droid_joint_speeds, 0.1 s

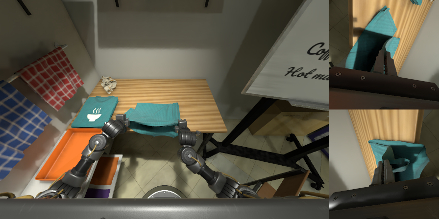R joints 11 7 -49 107 55 -56 -104, 550 -104 111, 82 3 -57, -56 -10 -82, 3. L joints 9 24 -21 113 -10 -68 -49, 569 260 119, 74 0 -67, 67 0 74, 4. Torso joints 841. Base. Head 0 49. Camera 128 1 734, 66 0 -75, 0 -100 0

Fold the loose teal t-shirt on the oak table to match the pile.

[0.70, -0.24, -0.03, -0.23, 1.28, -1.04, -1.05, 0.99, 0.28, -1.09, 1.39, -0.12, -1.77, -0.71, -0.02, 1.00, 0.001, 0.000, 0.000, 0.00, 0.00, 0.00]
